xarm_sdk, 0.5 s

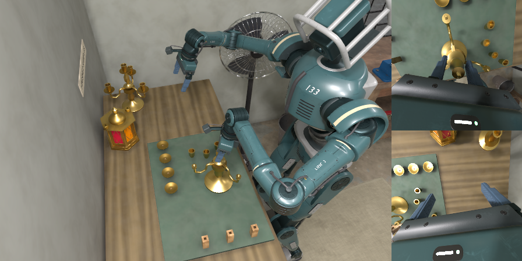R 496 -338 283, 33 -8 -94, 9 -99 11, 110. L 422 36 189, 23 -11 -97, -43 -90 1, 44. Base. Camera 652 745 1081, -14 -69 -72, -97 23 -3
right.set_servo_cartesian([495.7, -337.9, 282.6, 173.1, -18.9, 7.3])
right.set_gripper_position(850)
left.set_servo_cartesian([422.2, 35.7, 189.2, 179.7, -14.7, -25.3])
left.set_gripper_position(337)
base.move(0.0, 0.0, 0.0)

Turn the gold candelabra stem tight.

right.set_servo_cartesian([495.8, -338.2, 282.3, 173.2, -18.8, 7.3])
left.set_servo_cartesian([422.2, 36.4, 188.4, 174.2, -4.6, 23.1])
left.set_gripper_position(365)
